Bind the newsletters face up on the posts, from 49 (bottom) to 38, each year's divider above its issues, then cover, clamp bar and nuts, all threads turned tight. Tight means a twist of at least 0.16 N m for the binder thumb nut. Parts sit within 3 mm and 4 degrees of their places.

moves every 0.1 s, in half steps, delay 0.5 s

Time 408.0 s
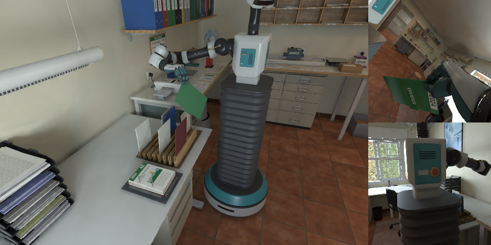C530 R496592523545580461571441461000t516541623i521554626m504551625r487548621l474553607e481584620

B540546500
B536541500
B530534500
B522525500
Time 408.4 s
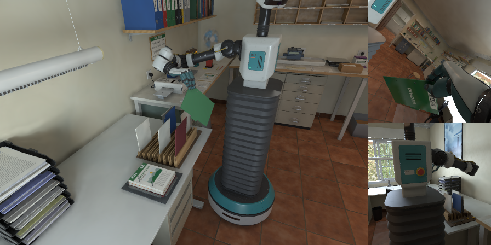C530 R506592500544581461571442461000t516541623i521554626m504551625r487548621l474553607e489585601

B513515500
B505505500
B503500500
B506498501
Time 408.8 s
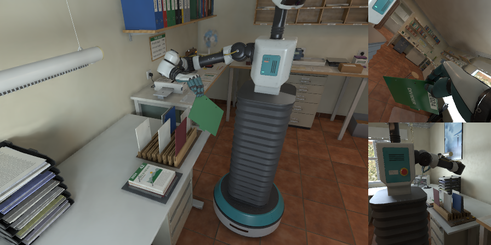C530 R515593477544581461571442461000t516541623i521554626m504551625r487548621l474553607e498584578

B510497501
B514496502
B518496502
B522495502
